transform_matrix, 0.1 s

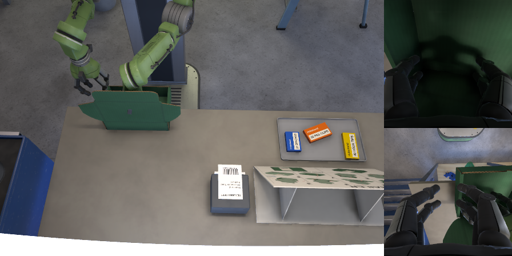R 435 -153 928, 6 4 -100, 0 100 4, 33, tips 18 -23 147, 18 26 148, -18 24 147, -18 -23 146. L 512 -38 852, 7 -22 -97, -2 97 -22, 109, tips 19 62 146, 18 -63 147, -18 -63 147, -18 64 147. Base. Camera 1077 210 1898, -45 -1 -89, -2 100 0
right matrix: -0.998 -0.004 0.056 0.435 -0.002 0.999 0.039 -0.153 -0.056 0.039 -0.998 0.928; gripper: 0.033; thumb: 0.018 -0.023 0.147; index: 0.018 0.026 0.148; middle: -0.018 0.024 0.147; ring: -0.018 -0.023 0.146
left matrix: -0.997 -0.018 0.073 0.512 -0.033 0.974 -0.223 -0.038 -0.067 -0.224 -0.972 0.852; gripper: 0.109; thumb: 0.019 0.062 0.146; index: 0.018 -0.063 0.147; middle: -0.018 -0.063 0.147; ring: -0.018 0.064 0.147
base: 0.000 0.000 0.000

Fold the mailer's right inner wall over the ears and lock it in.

right matrix: -0.997 -0.005 0.073 0.432 -0.002 0.999 0.037 -0.164 -0.073 0.037 -0.997 0.940; gripper: 0.031; index: 0.018 0.024 0.147
left matrix: -0.991 -0.014 0.136 0.512 -0.046 0.970 -0.237 -0.032 -0.129 -0.241 -0.962 0.856; gripper: 0.113; thumb: 0.019 0.064 0.147; index: 0.018 -0.064 0.147; middle: -0.018 -0.064 0.147; ring: -0.018 0.065 0.147
